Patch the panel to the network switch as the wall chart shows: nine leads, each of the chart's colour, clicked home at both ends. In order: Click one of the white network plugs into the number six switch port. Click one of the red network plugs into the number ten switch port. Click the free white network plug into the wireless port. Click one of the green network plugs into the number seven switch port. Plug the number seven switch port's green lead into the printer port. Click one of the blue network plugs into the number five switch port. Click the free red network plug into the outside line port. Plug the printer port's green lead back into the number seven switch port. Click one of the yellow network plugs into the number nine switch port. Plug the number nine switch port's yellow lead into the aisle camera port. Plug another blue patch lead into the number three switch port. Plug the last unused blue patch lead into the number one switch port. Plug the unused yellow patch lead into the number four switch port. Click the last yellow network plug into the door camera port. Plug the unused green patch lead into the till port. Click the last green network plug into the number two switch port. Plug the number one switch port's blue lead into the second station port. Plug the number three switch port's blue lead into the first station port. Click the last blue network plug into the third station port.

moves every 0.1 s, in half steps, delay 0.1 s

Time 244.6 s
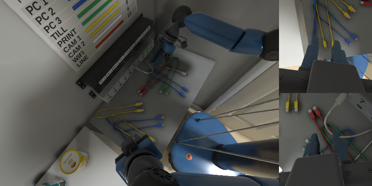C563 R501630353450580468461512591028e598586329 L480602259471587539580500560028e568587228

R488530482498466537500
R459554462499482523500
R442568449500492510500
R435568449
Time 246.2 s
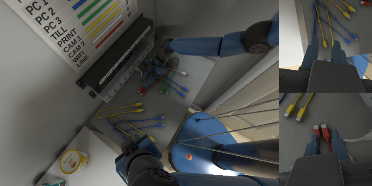C563 R485654338442567453437500578014e584581333 L480602259471587539580500560028e568587228

R500512502502500498500
R498522502503500497500
R500526502503500497500
R500522502
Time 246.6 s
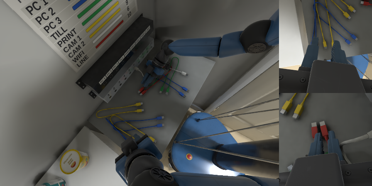C563 R485656338443568454437499578014e583581334 L480602259471587539580500560028e568587228

R500518502
R500514500502502498514
hold
R500502500500500500500
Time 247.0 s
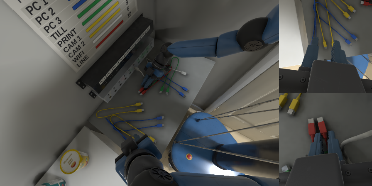C563 R485661339443569455438499578014e580580335 L480602259471587539580500560028e568587228

hold
hold
hold
R502500498
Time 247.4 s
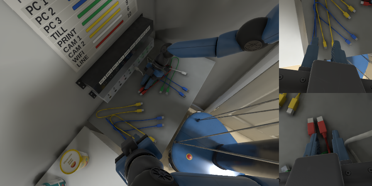C563 R485661339443569455438499578028e580579335 L480602259471587539580500560028e568587228

R507500492
R510498488
R506498490
hold
